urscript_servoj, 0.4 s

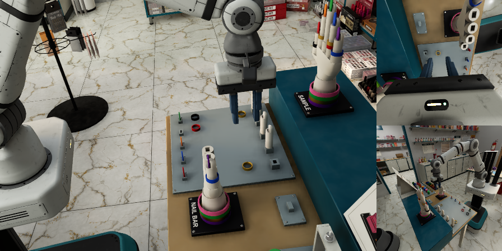R joints 19 31 82 0 68 79, 619 -198 200, 0 0 -100, -99 14 0, 32. Torso joints 421. Camera 430 -781 649, 9 79 -60, 97 -20 -12
servoj([0.3388, 0.5353, 1.4240, -0.0034, 1.1840, 1.3741])
rq_move(180)
set_torso([0.421])

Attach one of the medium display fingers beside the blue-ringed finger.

servoj([0.2220, 0.6813, 1.3177, 0.0003, 1.1414, 1.4893])
